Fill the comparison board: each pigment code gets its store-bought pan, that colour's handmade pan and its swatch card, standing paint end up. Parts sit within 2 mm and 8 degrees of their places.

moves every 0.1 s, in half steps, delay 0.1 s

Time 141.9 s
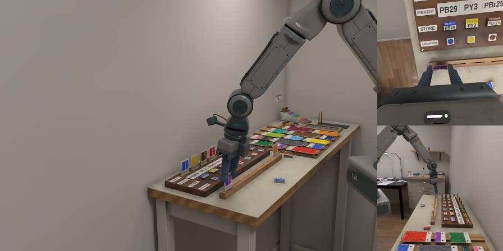C515 R523616531485598510558500582040e589493512

R500474500500500500500
R499462506
R494462522
R491472547
R498486587
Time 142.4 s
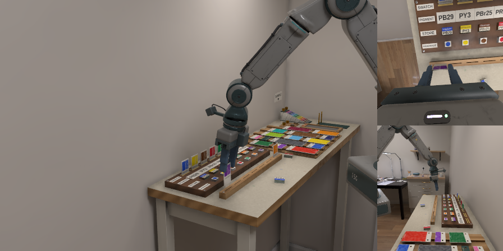C515 R522609534486598510558500582040e592490513

R510494620
R524498635501500502500
R533500636
R537500635501500502500
R538500637501500502500
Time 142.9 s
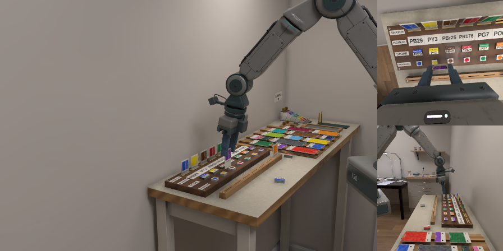C515 R527607566485598511558500582040e593490528

R539500634501500502500
R539500634502500503500
R538500637
R535500636
R531498637501502502500
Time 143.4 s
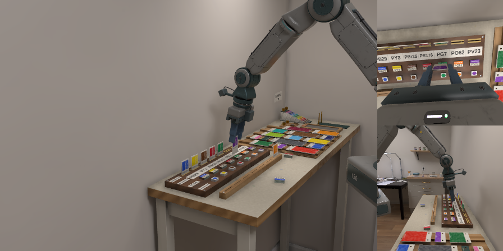C515 R537607602484598511558500582040e596492548

R526498633
R511500614501500502500
R496502588
R492508549
R493512518
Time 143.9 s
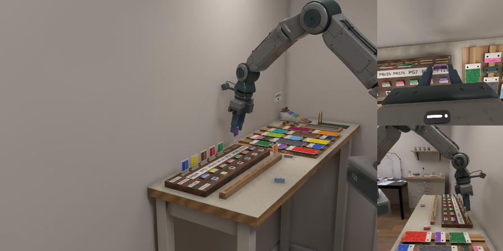C515 R540608632483598512558500582040e597501566

R497514502
R499514498
hold
hold
R500500500
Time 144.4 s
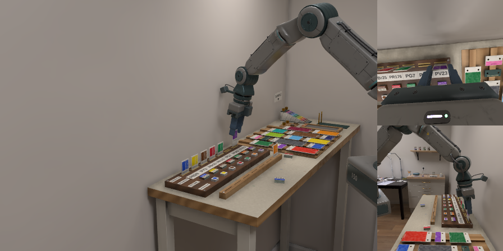C515 R539611633483598512558500582040e596504568

hold
hold
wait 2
R500502500
R500504500
R500508500501500502500
